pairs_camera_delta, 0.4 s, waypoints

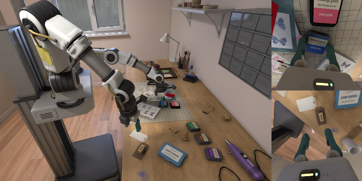R -14 149 632, 14 76 63, 86 23 -47, 42. L 190 78 1029, 22 86 45, -25 50 -83, 57. Camera 627, -5 -86 -51

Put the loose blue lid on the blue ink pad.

R: position x=+0 y=+0 z=+0 | L: position x=+0 y=+12 z=+7 rotation rx=+0.0 ry=+0.0 rz=+0.1 grip=-11
